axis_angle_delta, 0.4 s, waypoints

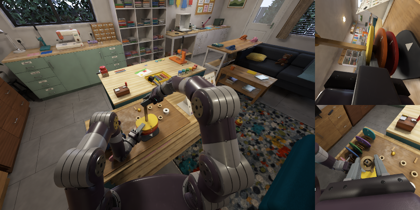R 505 -2 330, 25 72 -65, 94 -33 -1, 39. L 466 26 137, 79 -61 -1, -1 0 -100, 13. Base. Camera 24 -12 756, 71 -10 -69, -14 -99 0

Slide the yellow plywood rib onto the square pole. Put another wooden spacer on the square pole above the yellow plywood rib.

right position: 0.0 0.0 -4.8; gripper: 2.9
left position: -0.7 0.6 -0.1; rotation: -0.15 -0.99 0.00 0.4; gripper: 2.8
base: 0.0 0.0 0.0
